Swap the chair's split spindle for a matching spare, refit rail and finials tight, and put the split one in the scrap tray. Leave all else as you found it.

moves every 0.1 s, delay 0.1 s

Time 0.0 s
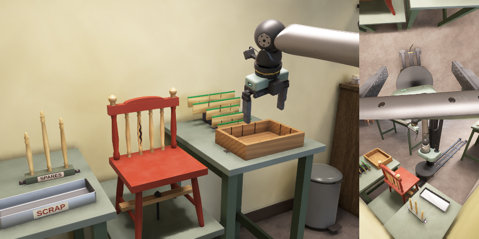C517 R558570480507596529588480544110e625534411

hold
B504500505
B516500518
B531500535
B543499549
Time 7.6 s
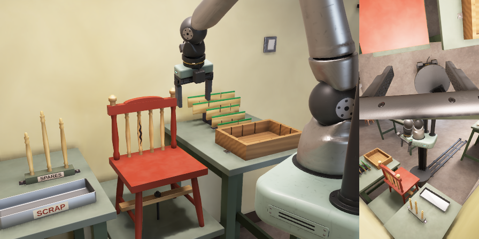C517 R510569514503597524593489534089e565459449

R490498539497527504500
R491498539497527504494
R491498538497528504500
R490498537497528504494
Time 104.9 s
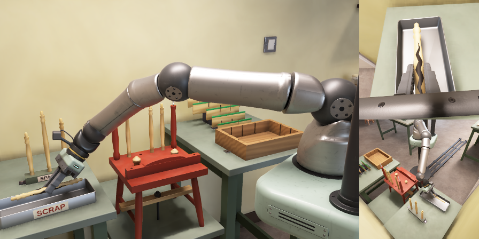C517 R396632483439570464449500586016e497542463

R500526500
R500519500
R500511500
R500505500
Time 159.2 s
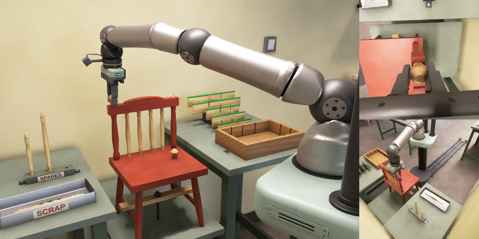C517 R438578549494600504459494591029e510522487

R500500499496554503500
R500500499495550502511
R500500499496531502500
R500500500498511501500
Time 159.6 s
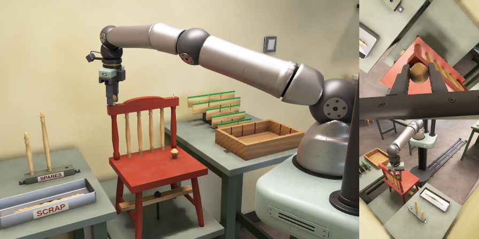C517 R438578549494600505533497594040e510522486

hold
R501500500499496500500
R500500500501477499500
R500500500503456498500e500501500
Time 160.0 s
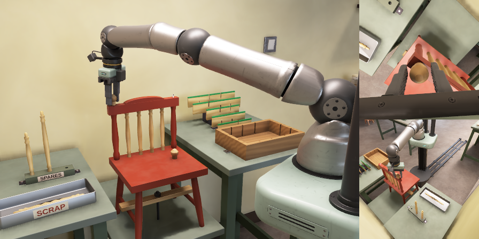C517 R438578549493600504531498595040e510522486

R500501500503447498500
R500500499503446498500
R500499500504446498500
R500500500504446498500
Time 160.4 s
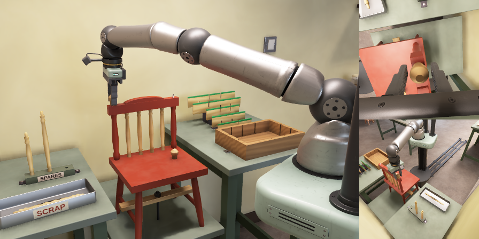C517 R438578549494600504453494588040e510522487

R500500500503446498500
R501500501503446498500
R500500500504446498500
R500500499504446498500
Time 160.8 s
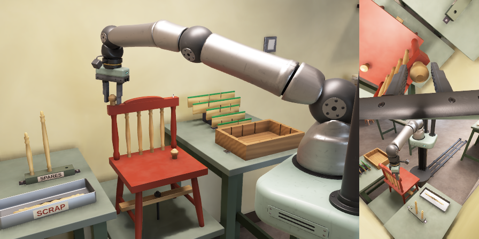C517 R438578549493600504403493525040e511521488

R500500500504446498500
R500500501503446498500e501502501
R500500500503446498500
R500500499504445498500
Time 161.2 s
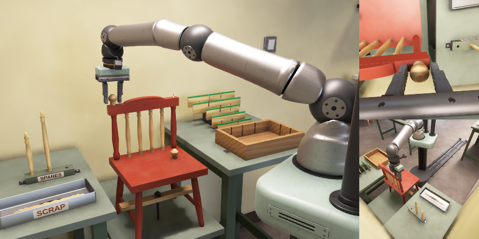C517 R438578549493600504417496445040e512520489

R501499500504445498500
R500500500504446498500
R499501500504446498500
R500500500504446498500
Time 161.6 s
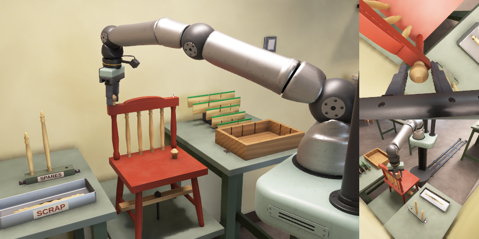C517 R438578548493600504485503401040e513519490

R500499501504446498500
R500499501504446498500
R500500500504446498500
R500500500504446498500
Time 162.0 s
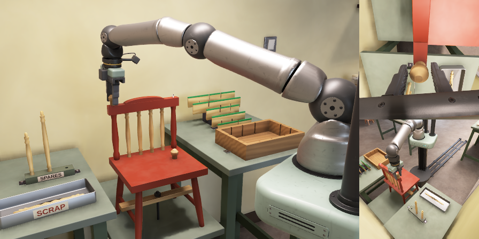C517 R438578549493600504555507416040e514519491

R500500500504446498500
R500500500504446498500
R501500500504446498500
R501501500504446498500e499500501
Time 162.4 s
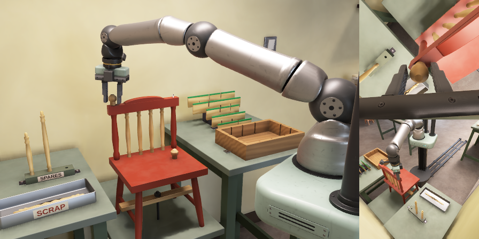C517 R438578549493600504600507495040e515518493

R500500500504446498500
R499500499503449498500
R500499501502469499500
R500501500501489499500
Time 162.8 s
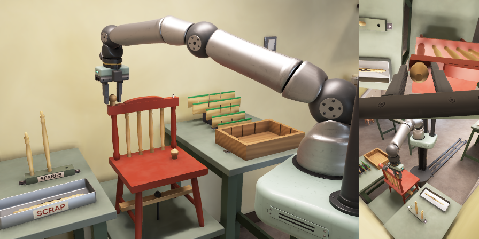C517 R438578549493600504576503565040e516518493

hold
R500500500500500500484
hold
R500500500
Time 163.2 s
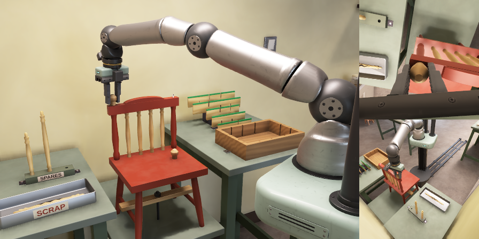C517 R438578549494600504573502568029e516519494

hold
R500500500500501500493
R500500500500501500504
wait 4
R500500500498523501500
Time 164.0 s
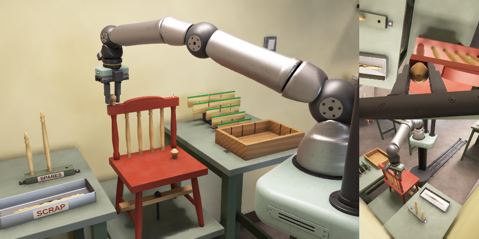C517 R438578549494600504573502568028e516519494

R500500500497546502500
R500500500496553503500
R500500500495554504500
R500500500495555505500
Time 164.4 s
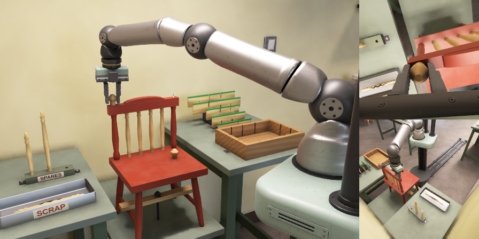C517 R438578549495600505598504520029e515519493

R500500500496555505500
R500500500496554504500
R500500500496554504500
R500500500496555503500
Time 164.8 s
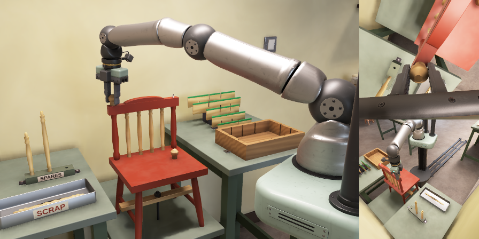C517 R438578549495600504586507449029e514520492

R500500500496555503500
R500500500496554503500
R501500500496554502500e496501495
R501500499495554502500
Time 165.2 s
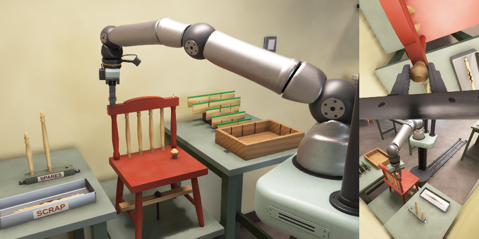C517 R438578549493600505510506401029e513519490

R500500499494554503500
R500500499494555503500
R500500499494555503500
R500500499494554504500
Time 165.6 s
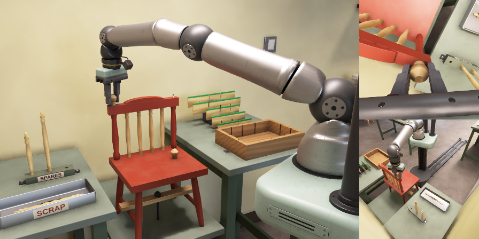C517 R438578549495600506433501426029e512520488

R500500499495554505500
R500500499495554505500
R500500499495555505500
R500500500496555504500
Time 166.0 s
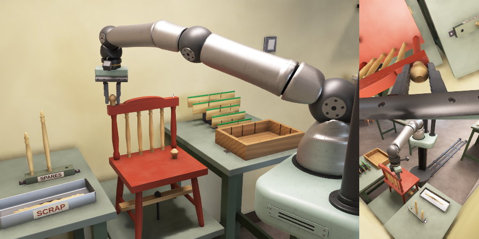C517 R438579549495600505400495500029e511521488

R500500500496554504500
R500500500496554504500
R500500500497554504500e496499494
R500500500497555503500
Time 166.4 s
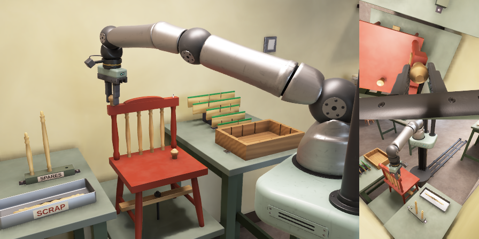C517 R438579549494600504433494574029e511522488

R500500500496555503500
R500500499496554503500
R500500499495550502511
R500500499496531501500
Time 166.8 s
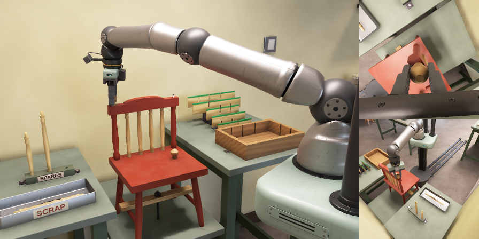C517 R438579549493600506510495599029e509522485

R501500500498511501500
hold
R500499500499496500500
R500500501501477499500
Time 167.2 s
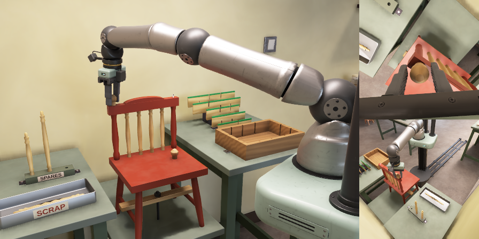C517 R438578548493600504537499593040e509522485

R500501501503456498500
R500500499504447498500
R500500500504446498500
R500500500503446498500
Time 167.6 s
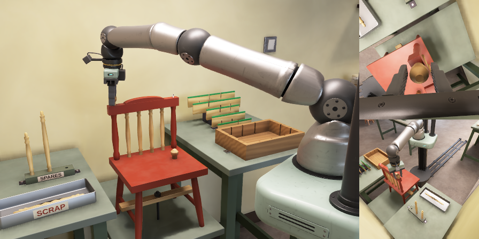C517 R438579549493600504483495598040e510522487

R500500500503446498500e500501501
R500500500504446498500
R500500499504445498500
R501500501504446498500
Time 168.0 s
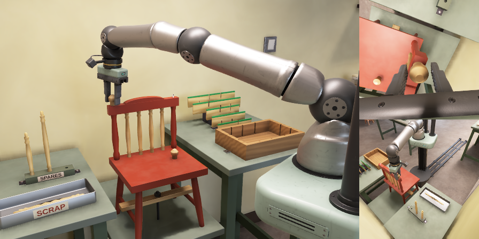C517 R438578548493600504416492553040e510521487

R500500501504446498500
R499499499504446498500
R500500500503446498500
R501500500503446498500
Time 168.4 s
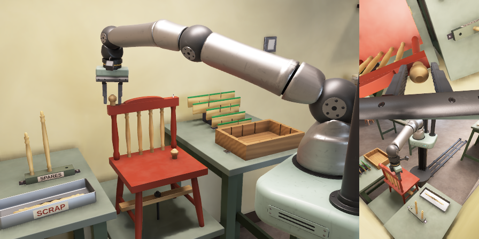C517 R438579549493600504404494473040e511520488

R500501500504446498500
R500500499504446498500
R500500500504446498500
R500500501504445498500
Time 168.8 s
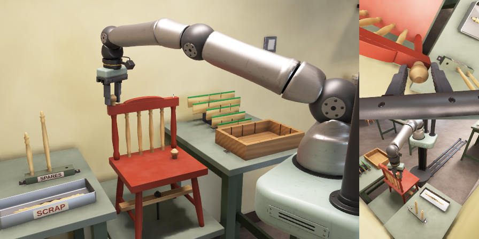C517 R438579548493600503455500411040e513519490

R500500500504445498500
R500500500504446498500e500501500
R500499500504446498500
R500500500504446498500
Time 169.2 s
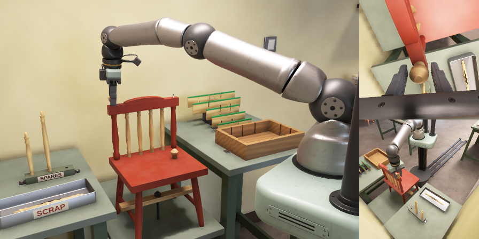C517 R438579549493600504536506407040e513519491

R500500501504446498500
R500500500504446498500
R500500500504446498500
R500499500504446498500
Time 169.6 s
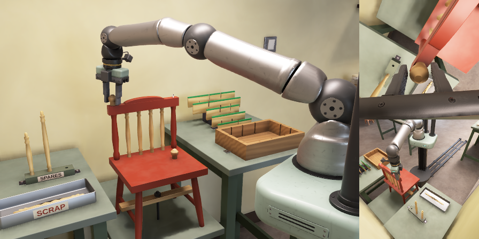C517 R438579549493600504593507464040e514519492

R500500500504446498500
R500501500503446498500
R501500500503449498500
R500500500502469499500
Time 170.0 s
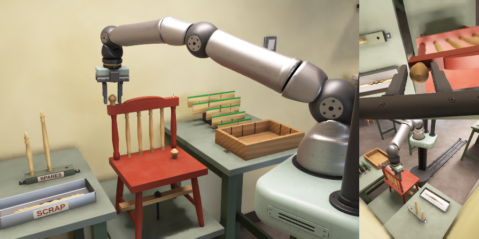C517 R438578549493600504589504545040e516519494

R500500500501490500500
R500501500
R500500500500500500461
hold
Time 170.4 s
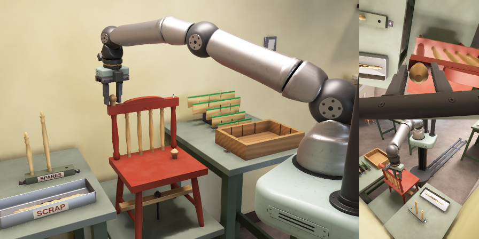C517 R438579549493600504573502568040e516518494

hold
hold
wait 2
R500500500498522501500
R500500500497544501500
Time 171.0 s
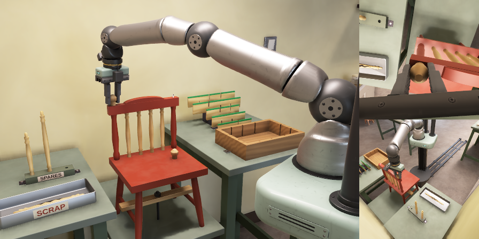C517 R438579549493600504573502568028e516518494

R500500500496552502500
R500500500495552504500
R499500500495552505500
R499500500495552505500e500497496
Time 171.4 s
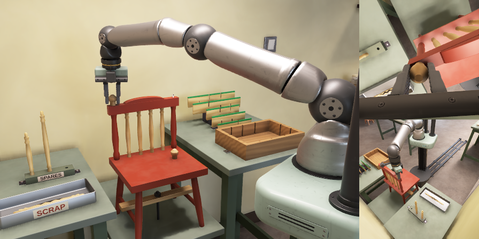C517 R438579549496600505600504502028e514520493

R499500500496552505500
R500500500497552505500
R500500501497553505500
R500500501497553504500
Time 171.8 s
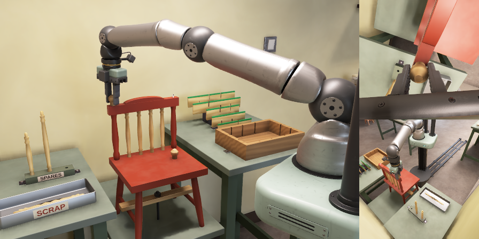C517 R438579548495600503571506430028e513521492

R500500500497552503500
R500500500497552503500
R500500500496552503500
R500500499495552503500
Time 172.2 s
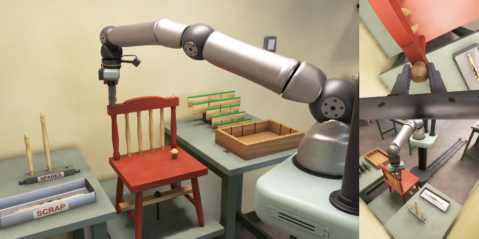C517 R438579549494600505499505400028e513519490

R500500499494552503500
R500500499493552504500
R500500499493552505500
R500501499494552505500e499501498
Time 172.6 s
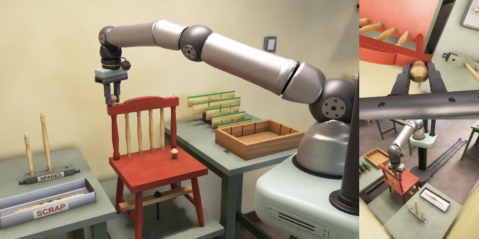C517 R438579549496600506428501431028e512521489

R500500499494552505500
R499500499495552505500
R499500499495552506500
R499500500496552506500
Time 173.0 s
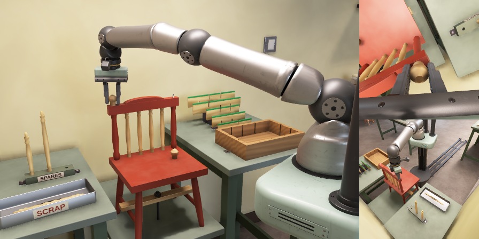C517 R438579549497600505400497494028e511523489

R499500500496552505500
R499500500497550505500
R499500500498540504500
R499500500499529503500
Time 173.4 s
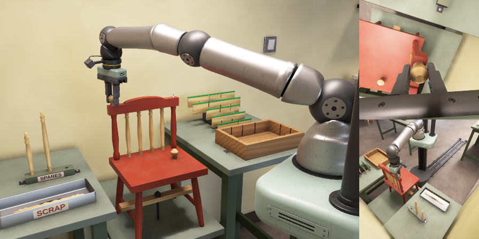C517 R438579549495600503432494573028e511524489

R499500500499524503500
R500500500499523503500
R500500500499523502500
R500500500498523502500
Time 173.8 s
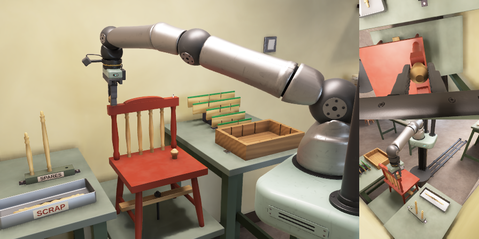C517 R438579549494600504466494594028e510522487

R500500500498523502500
R500500500498523502500
R500500499497524502500
R500500499497523502500
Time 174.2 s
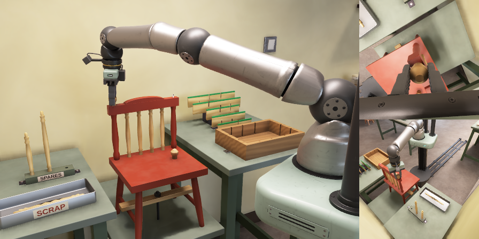C517 R438579549494600505499495600028e510522486

R500500499497518501500
R500500500500500500500
hold
hold
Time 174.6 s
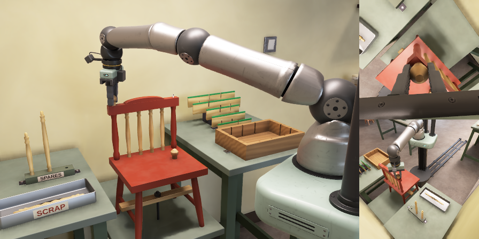C517 R438579549494600506518495598028e509522485

hold
hold
R500500500500498500514
hold
hold
